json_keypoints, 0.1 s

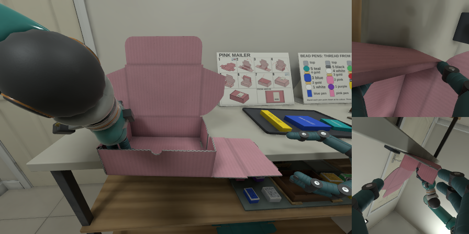R 414 -271 857, 45 89 -10, -81 36 -46, 85, tips 0 -52 145, 12 50 147, -12 50 147. L 483 134 873, 71 12 -70, 67 21 71, 85, tips 0 52 146, 12 -50 146, -12 -50 147. Base. Head 0 25. Camera 199 0 1051, 91 0 -42, 0 -100 0
{"right": {"points": [359.6, -377.4, 869.1, 456.5, -290.1, 881.4, 371.6, -252.1, 832.9], "thumb": [0.0, -51.6, 145.2], "index": [11.5, 50.4, 146.6], "middle": [-11.5, 50.4, 146.7]}, "left": {"points": [398.1, 118.9, 956.6, 517.8, 144.8, 910.1, 447.7, 122.3, 835.4], "thumb": [0.0, 51.7, 145.6], "index": [11.5, -50.3, 146.5], "middle": [-11.5, -50.3, 146.8]}, "base": [0.0, 0.0, 0.000], "head": [-0.001, 0.435]}

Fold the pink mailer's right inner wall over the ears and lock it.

{"right": {"points": [345.3, -365.1, 838.8, 455.5, -296.1, 854.6, 379.0, -242.8, 805.9], "index": [11.5, 50.7, 146.6], "middle": [-11.5, 50.7, 146.7]}, "left": {"points": [396.2, 119.2, 948.0, 520.6, 146.1, 905.6, 439.9, 119.3, 821.2], "thumb": [0.0, 51.6, 145.7], "index": [11.5, -80.3, 139.5], "middle": [-11.5, -49.8, 146.7]}}
